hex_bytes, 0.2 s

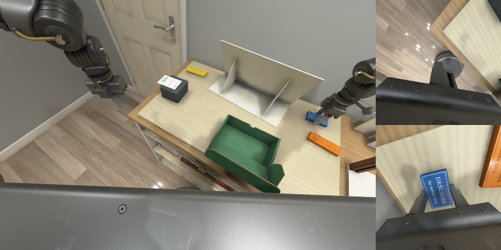R 656 547 390, 0 100 0, -55 0 -84, 54. L -273 403 357, 0 100 0, 100 0 -3, 0. Base. Head 2 57. Camera 577, 0 84 54, 100 0 0

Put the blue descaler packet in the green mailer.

7DF8456428117F180287B800800800800800800FED800800800800800
